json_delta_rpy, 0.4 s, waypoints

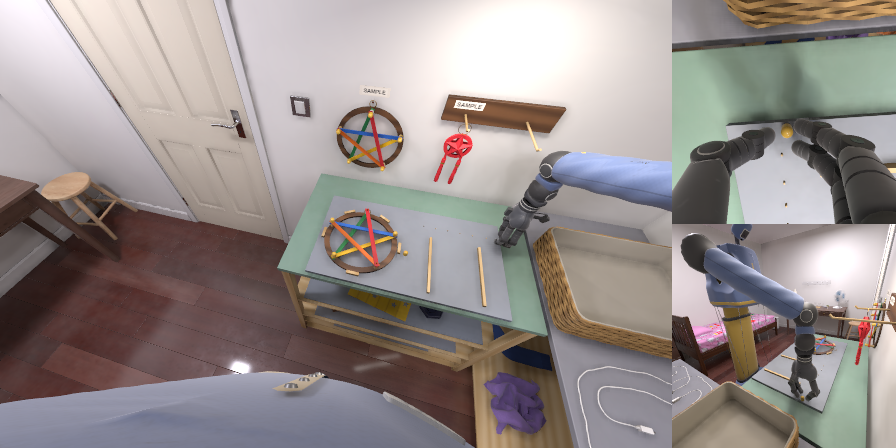R 883 -469 53, 0 -1 -100, -99 13 0, 22, tips 0 -23 177, 15 22 178, -15 21 178. Base. Camera 132 12 886, 60 17 -78, 27 -96 -1

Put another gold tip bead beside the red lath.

{"arm": {"position": {"x": -0.2, "y": 0.8, "z": -15.0}, "rotation": {"roll": 0.0, "pitch": 0.2, "yaw": 0.0}, "thumb": {"thumb_x": 0.0, "thumb_y": -0.4, "thumb_z": 0.5}, "index": {"index_x": 0.0, "index_y": 0.2, "index_z": 0.0}, "middle": {"middle_x": 0.0, "middle_y": 0.1, "middle_z": -0.3}}}
